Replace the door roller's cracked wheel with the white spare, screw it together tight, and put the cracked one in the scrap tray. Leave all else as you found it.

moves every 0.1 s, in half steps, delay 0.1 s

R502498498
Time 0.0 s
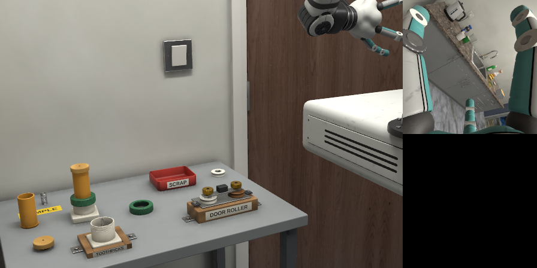C516 R622517584590507542543493410158t500410647i585472647m553573647r447573647l415472647e582441488

Ri502499499l498499499
Ri510497495l490497495
Ri519494489l481494489
Ri518494489l482494489
Ri516495489l484495489
Ri512496491l488496491
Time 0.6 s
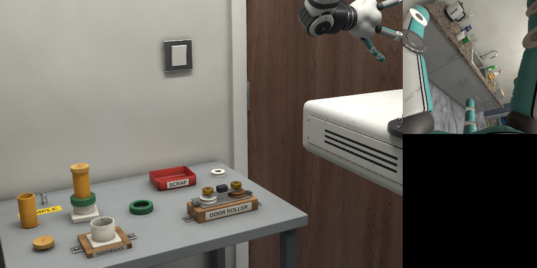C516 R622517584590507542543493410158t500410647i603466637m553573647r447573647l397466637e582441488

hold
hold
R500500496502500504500
R491508489516502516500t500504500m498497500r502497500
R478514480531504531500t500507500m496494500r504494500
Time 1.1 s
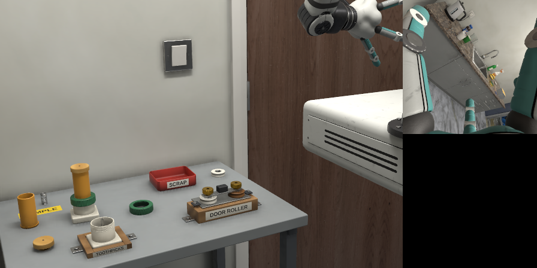C516 R622518584590509542543496410158t500410647i613463629m553573647r447573647l387463629e582440488

R463524470551508549500t500510500m494492500r506492500
R450532461565514564500t500510500m494492500r506492500
R441536458568520569500t500509500m494492500r506492500
R439536456568526571500t500507500m494491500r506491500
R437536456566532572500t500505500m494491500r506491500
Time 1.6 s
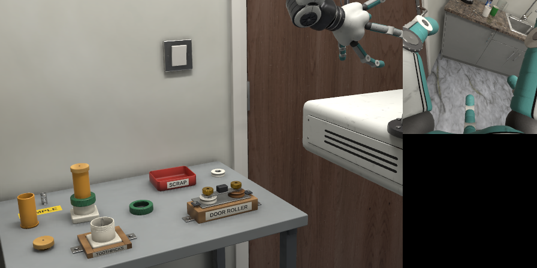C516 R608527575584533542515561422134t500425647i613463629m544561647r456561647l387463629e579436480

R435534454564536572500t500505500m494491500r506491500
R435532452562540570500t500506500m494491500r507491500
R433530451558546570500t500507500m493491500r507491500
R430528449554550571500t500508500m493491500r507491500
R428526449552554571500t500508500m493491500r507491500
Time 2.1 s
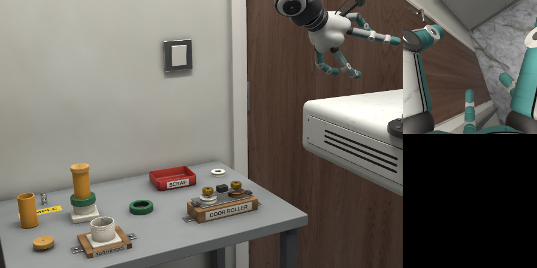C516 R588537562568561541443579477105t500434647i613463629m535547647r466547647l387463629e578431469

R428522447547558569500t500508500m493491500r507491500
R428520447543560568500t500508500m493491500r507491500
R426518447539564568500t500509500m493490500r507490500
R426516445533568569500t500510500m493490500r507490500
R428512445529570567500t500510500m493490500r507490500
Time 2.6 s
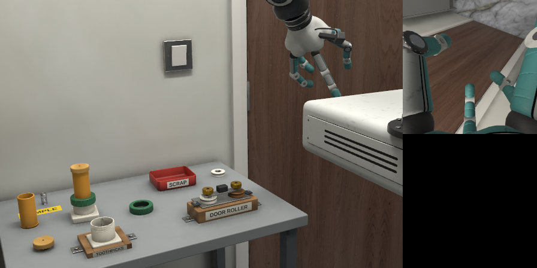C516 R566544547544581539415524547074t500447647i613463629m524534647r476534647l387463629e579427459

R428508445525572568500t500511500m493490500r507490500
R430504445521574566500t500511499m493490499r507490499
R430500445517576565500t500511499m493490499r507490499
R432498445511578565500t500511500m493490500r507490500
R434496445507580564500t500511500m493491500r507491500
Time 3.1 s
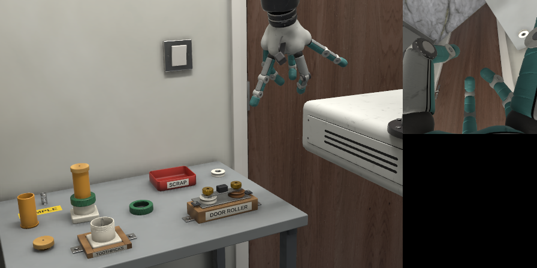C516 R545546532516592536471469591040t500464646i613463629m514519647r486519647l387463629e583424449

R436492446502580562500t500511500m497496500r503496500
R436490448496580563500t500511500m497496499r503496499
R440486448492580563500t500511500
R442484450488580562500t500505498m497496498r503496498
R446482449482580560500t500514491i498501502m490487491r509487491l502501502
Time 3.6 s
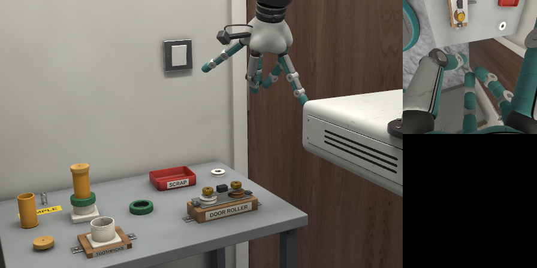C516 R526544517487593534560480578016t500481647i613463629m509512646r491512646l387463629e589422440

R449478451478580559500t500502500i500501500m500500501r500500501l500501500
R453476453476580557500i500500499m502503502l500500499
R457476456474576555500t500496505i501499499r498506503l499500499
R466480465475562547500t500503499i500499500m497497498r503498498l500499500
R479486476479544532500t500516490i496501504m490488491r509488491l503501503
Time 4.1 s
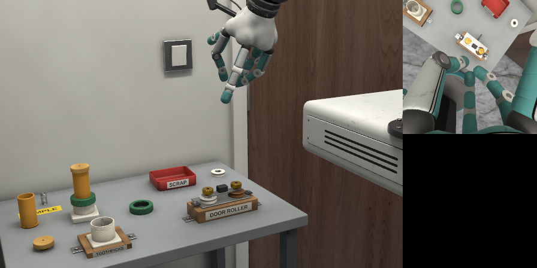C516 R511538504463587533593534514012t500484646i613463629m508511646r492511646l387464629e597422432

R491490489488522517500t500501501i500501500m500501501r499501501l500499500
R498496496497506506500i501500499l499500499
Rm502506503
Rt500497501r500503501
Rr500501500
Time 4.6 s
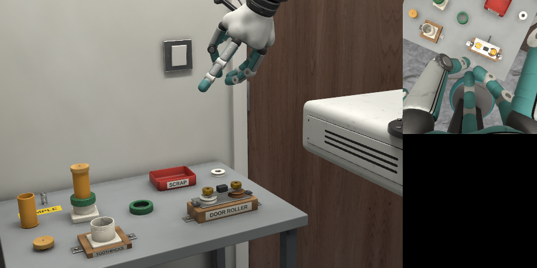C516 R509536502458585533589545498011t500486647i613463629m508511647r492511647l389464631e599422431

hold
R504498500l497499497
R506498499
hold
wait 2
B504500500
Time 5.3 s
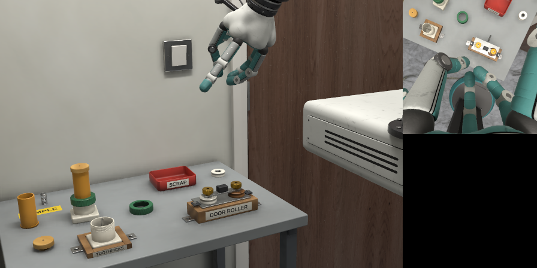C516 R509536502458585533589545498012t500486646i613463629m508511647r492511647l388464630e599422430

B513500500
B523500500
B526500500
B519500500
hold
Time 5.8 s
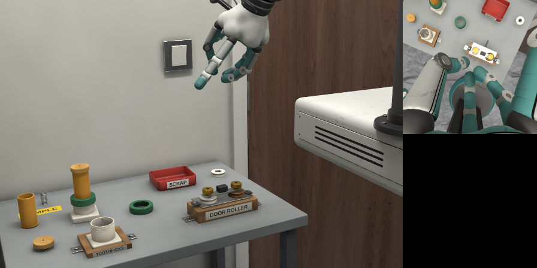C516 R506536510458585533589545498012t500486646i613463629m508511647r492511647l388464630e596422438

hold
R507494489
hold
hold
hold
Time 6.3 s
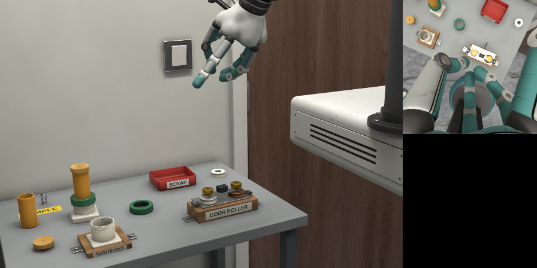C516 R506536510458585533589545498012t500486646i613463629m508511647r492511647l388464630e596422440

hold
hold
hold
R502500500
R502508500e500510500
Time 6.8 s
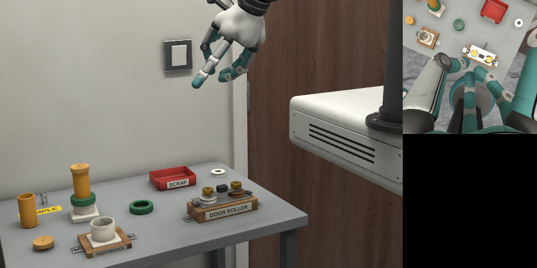C516 R505536511458585533589545498012t500486646i613463629m508511647r492511647l388464630e596422440

R502520500e500522500
R502530500e500534500
R502540502e498538502
R504550502e494540505
R504548500e494540505
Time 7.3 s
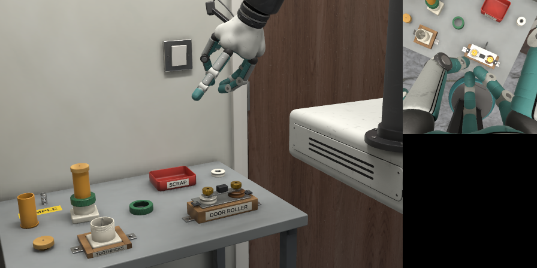C516 R505543511458585533589545498012t500486646i613463629m508511647r492511647l388464630e595429440

R502540500e498540502
R502538500e500540500
R502538500e500540500
R502536502e502540500
R502536502e502540500
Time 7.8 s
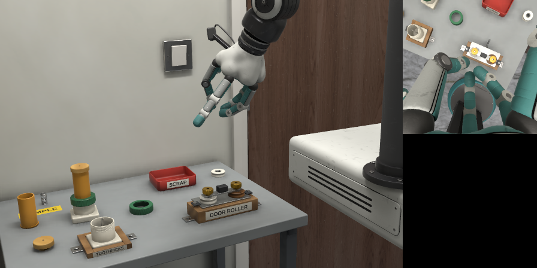C516 R505556511458585533589545498012t500486646i613463629m508511647r492511647l388464630e594440441

R504538500e500540500
R504538500e500538500
R502538500e500538500
R502536500e500540500
R502536500e502540500
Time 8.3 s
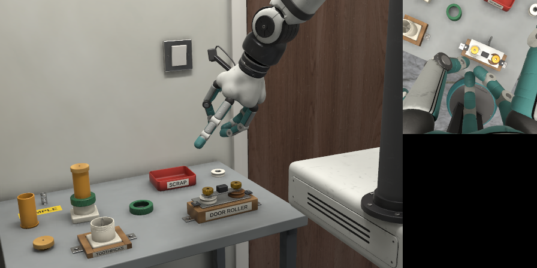C516 R505567511458585533589545498012t500486646i613463629m508511647r492511647l388464630e595451441

R502538502e500540500
R502540502e500540500
R502534500e504542498
R502522500e509538493
R502508500e506522495
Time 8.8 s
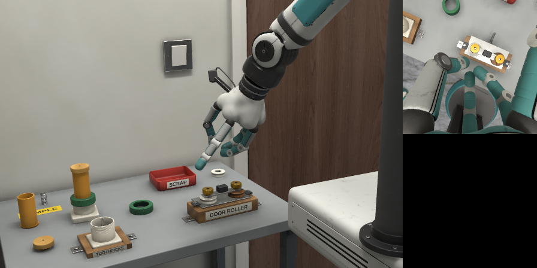C516 R505577511458585533589545498012t500486646i613463629m508511647r492511647l388464630e595462440

hold
hold
hold
hold
R497508508489508493500
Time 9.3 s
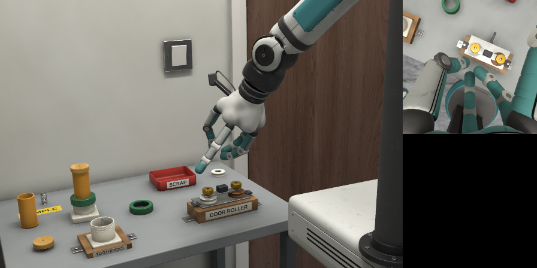C516 R505578511458585533589545498012t500486646i613463629m508511647r492511647l388464630e596465440

R488516519476516484500
R477524531465526473500
R472530537458532466500
R472536539460534464500
R476536537466534465500
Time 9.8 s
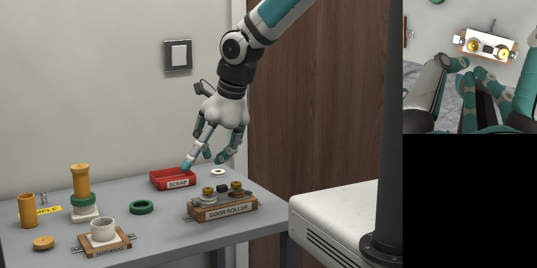C516 R501584516480597516593524472012t500486646i613463629m508511647r492511647l388464630e579466453

R486532524477524476500
R495526509491510489500
R502514500
hold
hold
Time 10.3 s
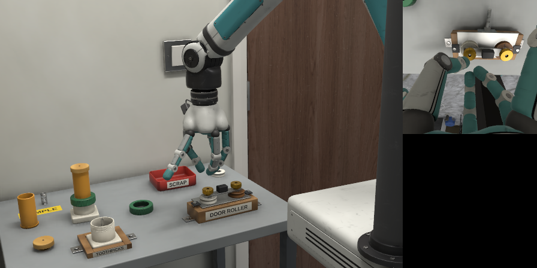C516 R498592522500600500589500454012t500486646i613463629m508511647r492511647l388464630e563472467

hold
R502516498
R502534498
R502538500
R504534500
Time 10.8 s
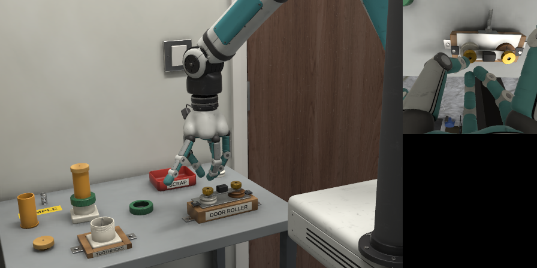C516 R498596522500600500589500454012t500486646i613463629m508511647r492511647l388464630e561473469

R504526500
R502518500
R502508500
hold
hold
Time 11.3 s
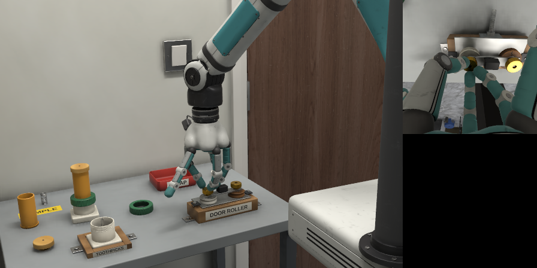C516 R498602521500600500589500454011t500486646i613463629m508511647r493510645l388464630e558475471

Rr499502502
R500508502500494500500
R500508502500456500500r498502503
R502508502500416502500
R502508502500398502500r498503503
R502508502500396500500
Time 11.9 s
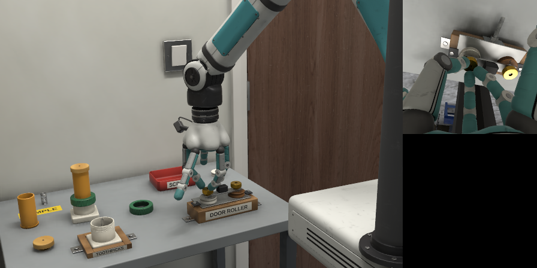C516 R498602521500600499599500485010t500486646i613463629m508512647r493509645l388464630e558475471

R500508502500396500500r498505504
R500508500500394502500
R502508500500394502500r497506504
R502508500500396502500
R502508498500396500500r496507504
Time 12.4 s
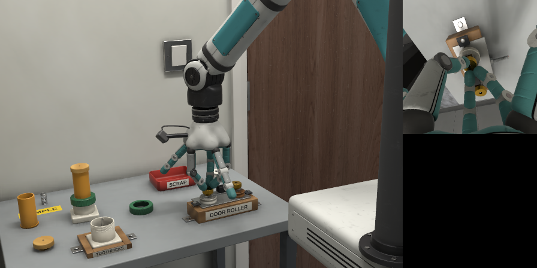C516 R498602522500600500567500575010t500486646i613463629m508511647r494509645l388464630e558475471

R502508498500394500500r496508505
R502508498498394500500r495509505
R502508500498396500500
R504508500498396500500r495510505
R504508498498394500500
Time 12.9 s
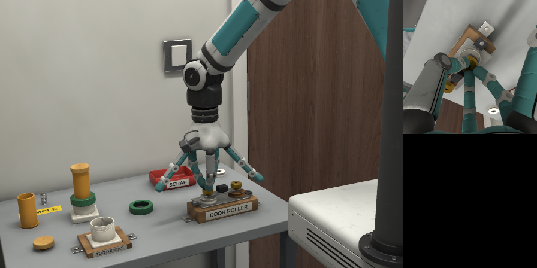C516 R498602522500600500474500597010t500486646i613463629m508511647r493508645l388464630e558475471

R504508498498394500500r494511506
R504508500500396500500r494512506
R504508500500396500500
R502508498498394500500r493513506
R504508498498394498500
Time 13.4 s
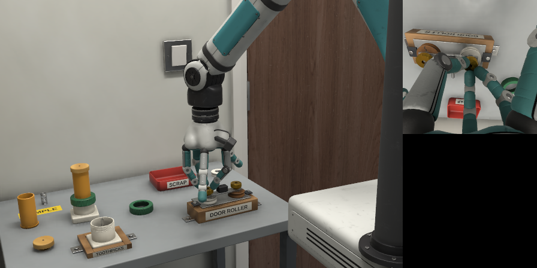C516 R498602522500600501405500531010t500486646i613463629m508512647r493509645l388464630e559475471

R504508500500396498500r492514506
R502508500500396500500m500498499r492514506
R502508500500394500500r492514507
R504508500500394498500
R504508498500394498500m500497499
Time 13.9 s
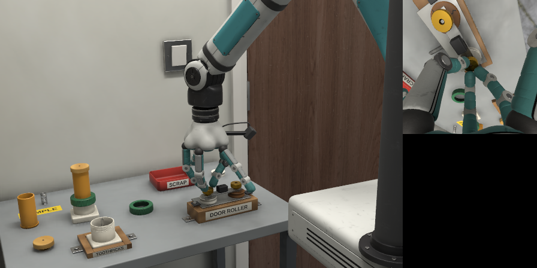C516 R498601522499600500422500437012t500486646i613463629m508513647r493510645l388464630e559475471

R504510498500394500500r492513507
R504510498500396500500m500496499r491513507
R504510500500396498500r491514507
R504510500500394498500
R504510500500394500500r491514507
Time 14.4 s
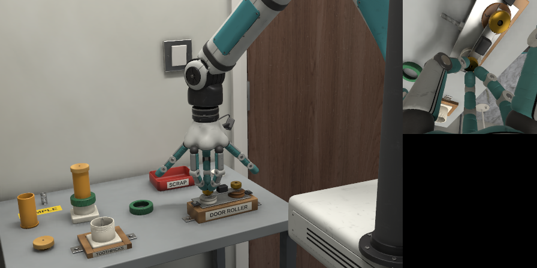C516 R498601522499600500510500401012t500486646i613463629m509513647r492511646l388464630e559475471

R504506500502422500500m499495498
R504498500502466500500
R504496498r492513507
Rm499497499r496508504
Rm500502500r505493496
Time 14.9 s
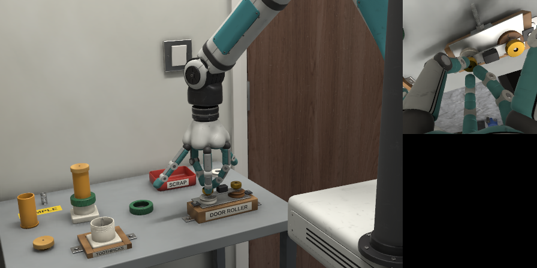C516 R498601522500600500561500421019t500486646i613463629m508509646r485522652l388464630e559475471

Rm500503501r507489494
Rr506490495
hold
R502498500500510500500
R502498500500548500500
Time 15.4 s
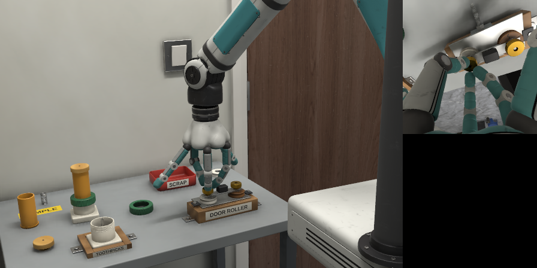C516 R498601522500600500561500421012t500486646i613463629m508511646r491512647l388464630e559474470

R502498500500586500500
R504498498500600500500
R504498498500602500500
R502498500500604500500
R502498500500604500500
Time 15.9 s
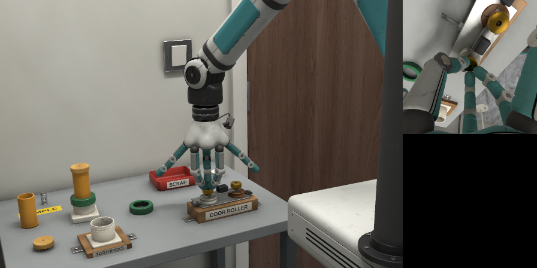C516 R498601522500600500491500400012t500486646i613463629m508511646r492511647l388464630e559474470

R502498498500604500500
R502498498500604500500
R502498500500604500500
R502498500500604500500
R504498500500604500500
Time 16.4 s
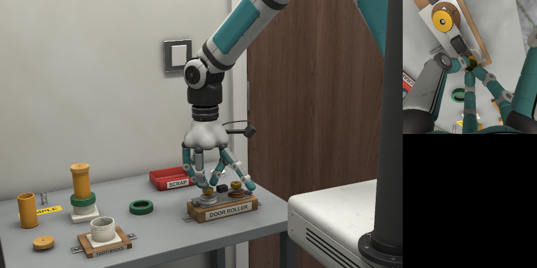C516 R498601522500600500411500454012t500486646i613463629m508511646r492511647l388464630e559474470

R504498498500602500500
R502498498500602500500
R502498500500604500500
R502498500500604500500
R502498500500604500500
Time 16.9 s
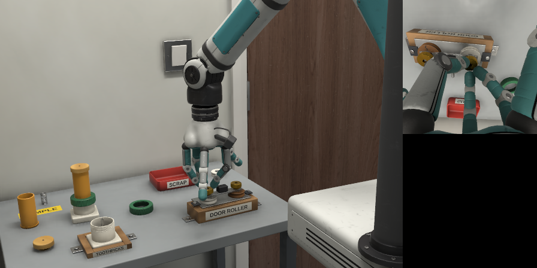C516 R498601522500600500413500549012t500486646i613463629m508511646r492511647l388464630e559474470

R502498498500604500500
R504498498500604500500
R504498500500604500500
R502498500500604500500
R502498500502602500500
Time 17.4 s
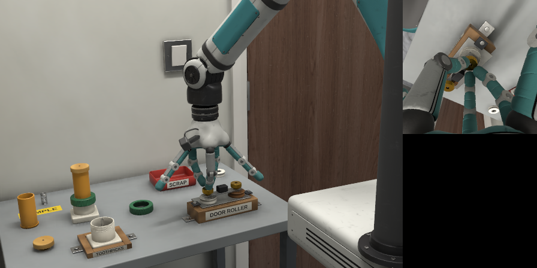C516 R498601522500600500494500600012t500486646i613463629m508511646r492511647l388464630e559475471

R502498498502602500500
R504498498500604502500
R504498500500604502500
R502498500500604500500
R502498498500604500500
